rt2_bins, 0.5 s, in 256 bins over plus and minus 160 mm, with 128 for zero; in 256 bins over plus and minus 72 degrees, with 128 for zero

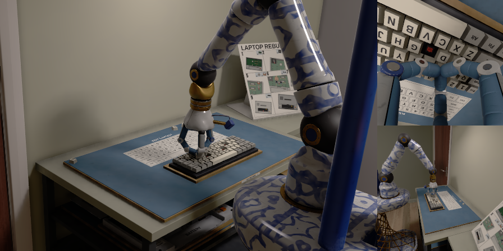R 457 -34 41, 1 0 -100, 12 99 0, 0, tips 0 -8 131, 7 4 131, -7 5 131. Base. Camera -382 976 635, 61 -71 -36, -74 -67 6

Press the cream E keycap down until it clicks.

0 131 126 146 128 128 124 199 128 113 130 141 136 129 114 136 130 128 128 128
